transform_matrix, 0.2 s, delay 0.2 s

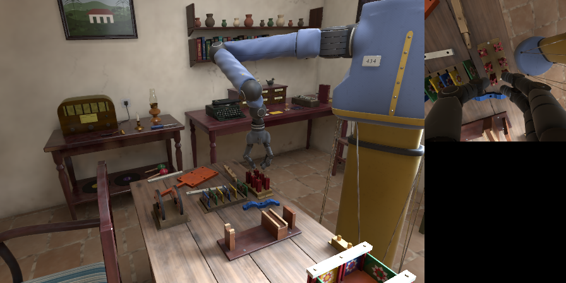R 441 -391 154, -4 1 -100, -71 70 4, 21, tips 0 -23 177, 15 21 178, -15 21 178. Base. Camera 1353 223 676, -66 -67 -34, -70 71 -4
matrix: -0.699 -0.714 -0.043 0.441 -0.715 0.699 0.008 -0.391 0.025 0.036 -0.999 0.154; gripper: 0.021; thumb: 0.000 -0.023 0.177; index: 0.015 0.021 0.178; middle: -0.015 0.021 0.178
base: 0.000 0.000 0.000

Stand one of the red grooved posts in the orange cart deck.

matrix: -0.699 -0.714 -0.036 0.463 -0.715 0.699 0.009 -0.371 0.019 0.032 -0.999 0.121; gripper: 0.022; thumb: 0.000 -0.023 0.176; index: 0.015 0.022 0.178; middle: -0.015 0.022 0.178
